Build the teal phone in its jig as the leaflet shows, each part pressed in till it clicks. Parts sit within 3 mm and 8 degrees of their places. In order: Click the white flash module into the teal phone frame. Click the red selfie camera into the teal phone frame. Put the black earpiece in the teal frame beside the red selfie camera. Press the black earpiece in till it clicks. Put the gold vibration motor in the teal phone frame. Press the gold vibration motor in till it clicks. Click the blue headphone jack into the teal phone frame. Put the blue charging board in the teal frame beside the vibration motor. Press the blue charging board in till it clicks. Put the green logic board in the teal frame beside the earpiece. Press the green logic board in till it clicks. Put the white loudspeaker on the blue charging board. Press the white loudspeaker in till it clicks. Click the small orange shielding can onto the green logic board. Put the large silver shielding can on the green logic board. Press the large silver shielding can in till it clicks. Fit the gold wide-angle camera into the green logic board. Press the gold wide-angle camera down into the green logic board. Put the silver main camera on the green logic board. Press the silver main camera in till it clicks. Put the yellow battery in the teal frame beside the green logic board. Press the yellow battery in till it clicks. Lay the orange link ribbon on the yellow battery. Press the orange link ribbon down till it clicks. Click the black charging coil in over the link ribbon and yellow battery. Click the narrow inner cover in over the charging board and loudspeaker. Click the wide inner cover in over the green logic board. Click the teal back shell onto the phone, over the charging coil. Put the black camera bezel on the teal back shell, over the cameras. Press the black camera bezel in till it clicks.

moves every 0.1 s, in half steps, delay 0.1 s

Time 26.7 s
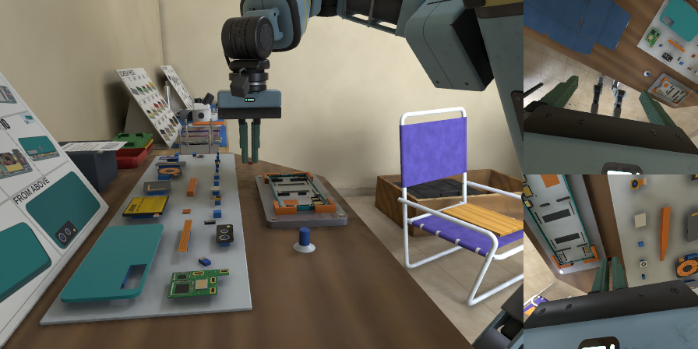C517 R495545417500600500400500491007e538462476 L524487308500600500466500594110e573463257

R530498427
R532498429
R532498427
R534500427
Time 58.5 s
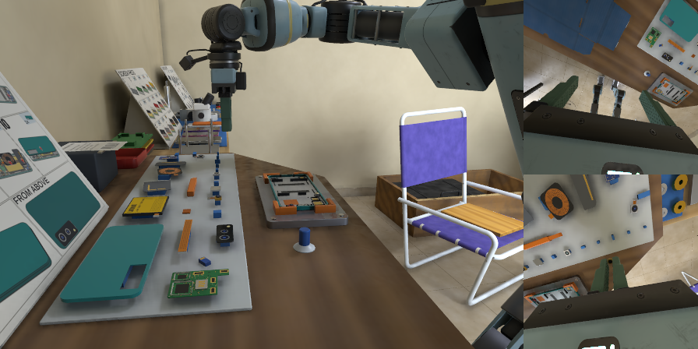C517 R482536453500600500500500600009e550477490 L524488308500600500466500594110e573463257

R524502518500510500500e521516514
R523504516500510500500e523520514
R523506514500510500500e521524512
R525508510500508498500e521528512
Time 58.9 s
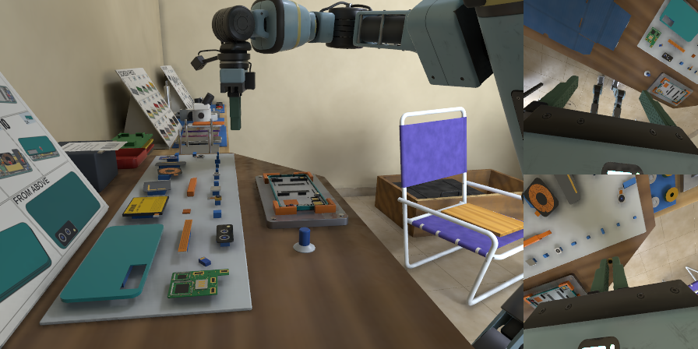C517 R487536457500600500507500600009e555481494 L524488308500600500466500594110e573463257

R525510506500508498500
R526512500502508500500
R526514496502506500500e515548507 Le498500500
R525516490500504500500e510562501
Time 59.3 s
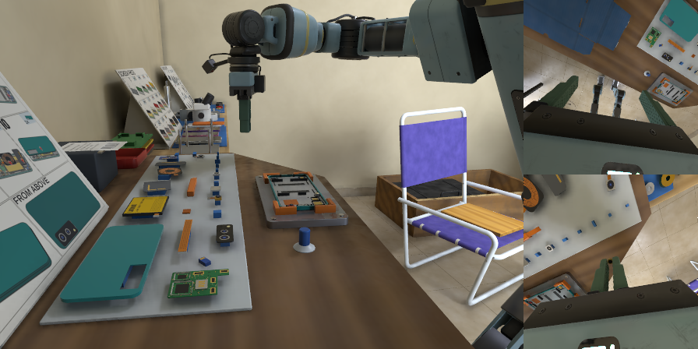C517 R492538458500600500513500599009e559488496 L524487308500600500466500594110e573463257

R528518476498504500500e506572496
R529522461e504534498
R524520456
R519512458502498498500e490478499
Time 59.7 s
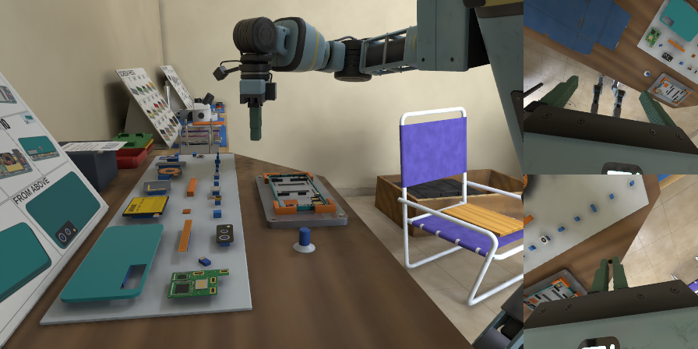C517 R499542453500600500516500599009e561500496 L524487309500600500466500594110e573463257

R511506465e488484497
R506504473498498500500e492492497
R506504477498496500500e494506497
R506502475500496500500e489522493
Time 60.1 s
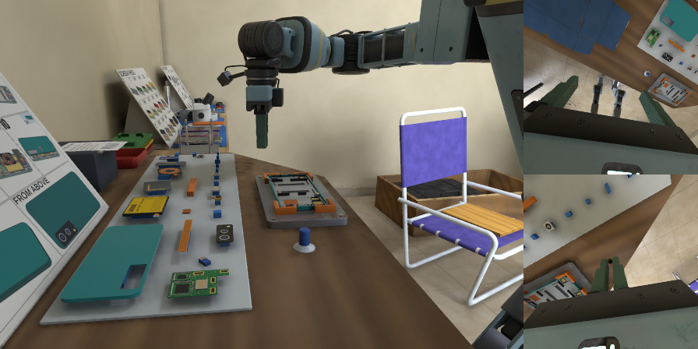C517 R501544446500600501515499599009e559496496 L524487308500600500466500594110e573463257

R506500471500496500500e485528489
R505500467500494500500e483528487
R507500463500494500500e478532482
R506498457500494500500e476528482
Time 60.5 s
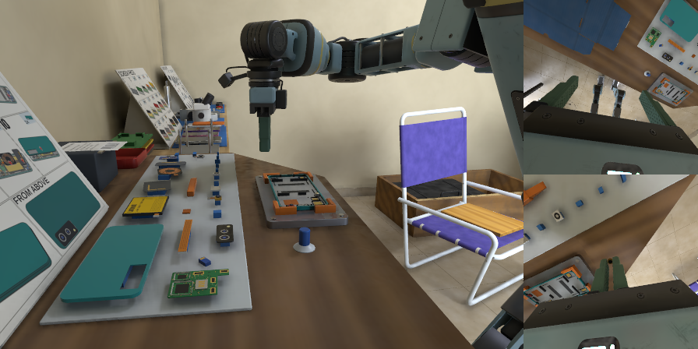C517 R503545439500600500511500599009e556502494 L524488308500600500466500594110e573463257

R506496457500492500500e474526478
R506492457500490500500e472522476
R506492457498492500500e472516476
R505490459498492500500e472514476
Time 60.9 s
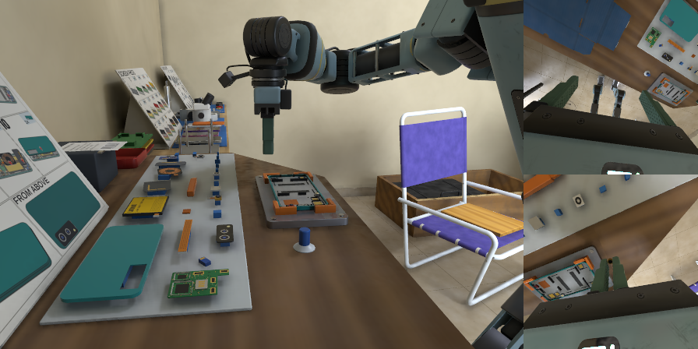C517 R504544431500600500506500600009e550507489 L524487308500600500466500594110e573463257

R507488461500490498500e472510476
R507488463500490500500e472504474
R505490467500492500500e476502480
R503490470500494500500e479500484
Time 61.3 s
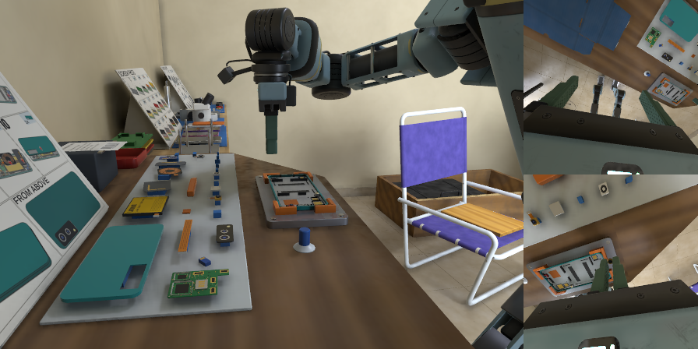C517 R506541421500600500498500600009e544510484 L524487308500600500466500594110e573463257

R504488474500494500500e481498484
R504490478500494500500e483498483
R504492482500494500500e487498489
R503492486e489498491
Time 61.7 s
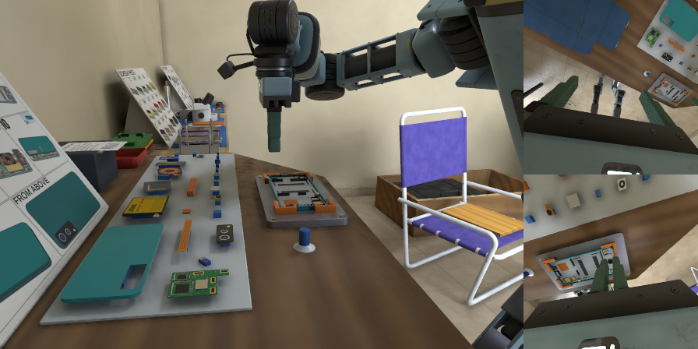C517 R507539415500600500494500600009e539509480 L524487308500600500466500594110e573463257

R501494490500498500500e491498493
R501496492
hold
hold
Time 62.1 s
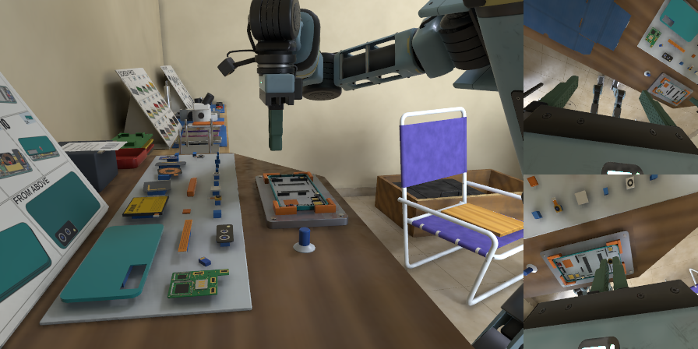C517 R507537412500600500491500600009e537509478 L524488308500600500466500594110e573463257

hold
R500506500500498500500
R500514500e505492508
R500528500e507486511
R500536500
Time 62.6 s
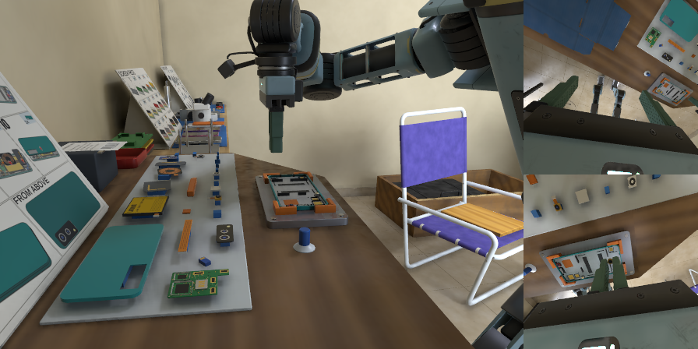C517 R507539412500600501491499600009e538509478 L524487308500600500466500594110e573463257

R500540500
R500540500
R500530500
R500518500
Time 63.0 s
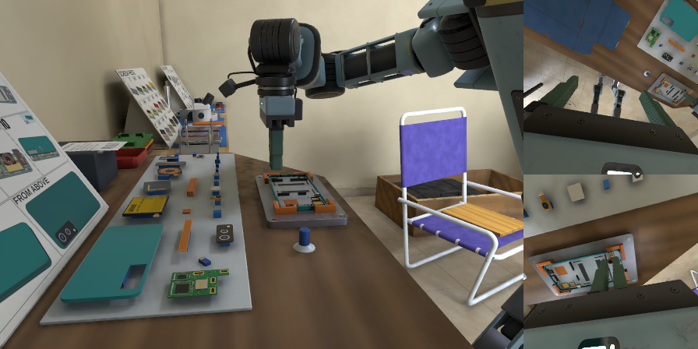C517 R507548412500600501491500600009e539509480 L524488308500600500466500594110e573463257

hold
R500502500
hold
hold
hold
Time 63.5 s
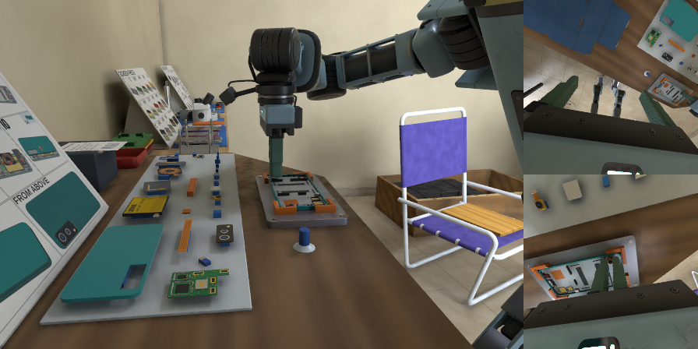C517 R507550412500600500491500600009e540510480 L524488308500600500466500594110e573463257

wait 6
R500502500
hold
R498504502
R498504502
R500504502
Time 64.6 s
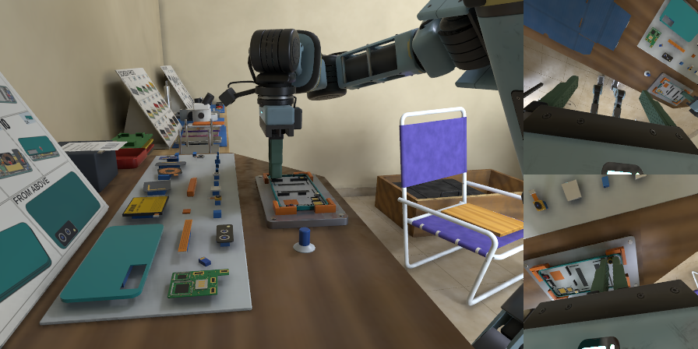C517 R507551412500600500491500600009e540510480 L524488308500600500466500594110e573463257

R500504502
hold
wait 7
R500500500500500498507
hold
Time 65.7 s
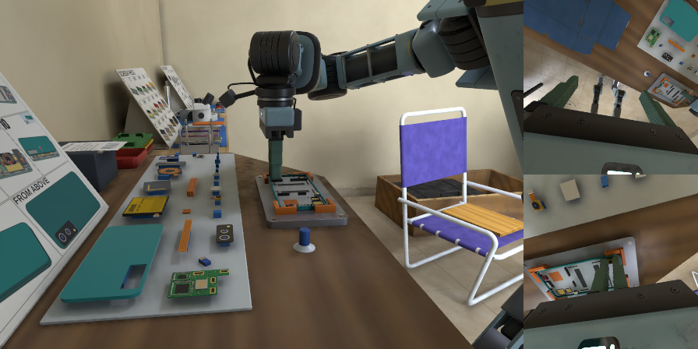C517 R507551413500600500491500600009e540510481 L524488308500600500466500594110e573463257

hold
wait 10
R500498498
R500498496
R501498494500500502500
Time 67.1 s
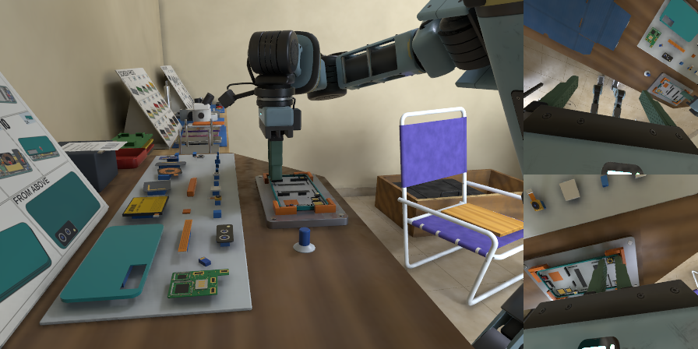C517 R507551412501600500491500600016e540510480 L524488308500600500466500594110e573463257

R501500490
R501500488
R501500490
R501502492
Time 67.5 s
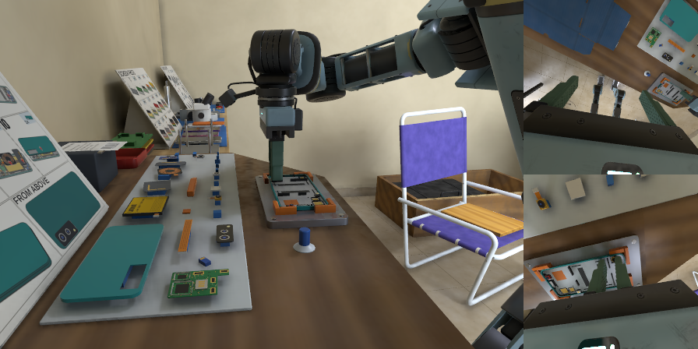C517 R507551410500600500491500600016e539511479 L524488308500600500466500594110e573463257

R501502494
hold
hold
R500502500
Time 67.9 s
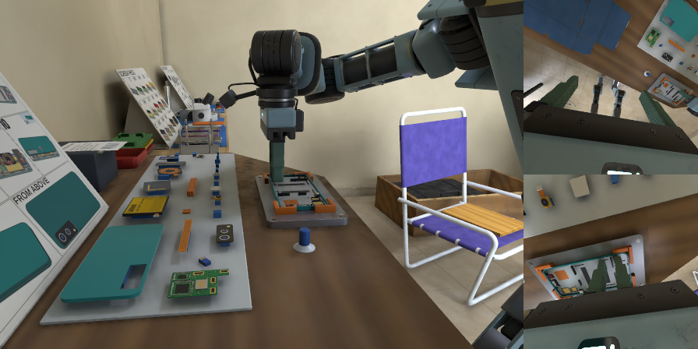C517 R507551409500600500491500600016e538512478 L524488308500600500466500594110e573463257

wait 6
R500502500
hold
R500502500
hold
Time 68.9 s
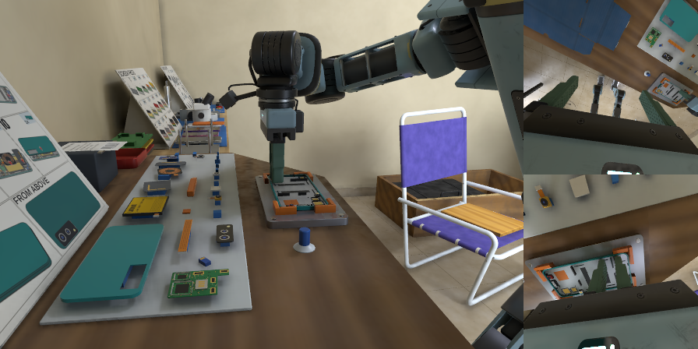C517 R507551409500600500491500600016e539512478 L524487308500600500466500594110e573463257

R500504500
hold
hold
R500504500
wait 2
R500506500
R500506500498500500500
